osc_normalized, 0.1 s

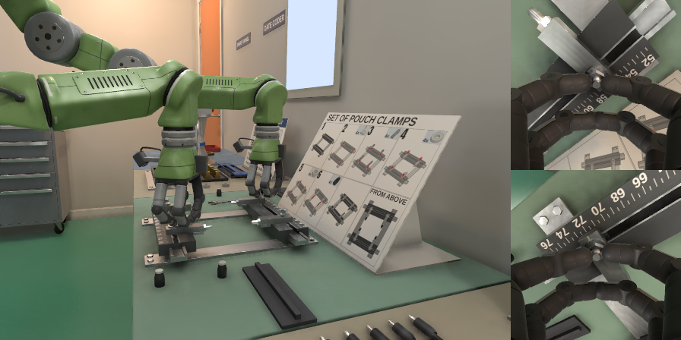R 398 -90 56, 0 0 -100, 53 85 0, 7, tips 16 -10 130, 18 13 132, -18 5 129, -18 -5 129. L 628 62 55, 0 0 -100, 72 69 0, 7, tips 18 11 131, 18 -12 131, -18 -5 129, -18 5 129. Base. Camera 323 -712 273, 33 93 -18, 94 -34 1

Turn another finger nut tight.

[0.000, 0.000, 0.000, 0.002, 0.003, -0.029, 1.00, 0.000, 0.000, 0.000, 0.000, 0.000, 0.000, 0.000, 0.000, 0.000, 0.000, 0.000, 0.000, -0.003, -0.001, 0.000, 0.000, 0.000, -0.036, 1.00, 0.000, 0.000, 0.000, 0.000, 0.000, 0.000, 0.000, 0.000, 0.000, 0.000, 0.000, 0.000, 0.000, 0.000, 0.000]
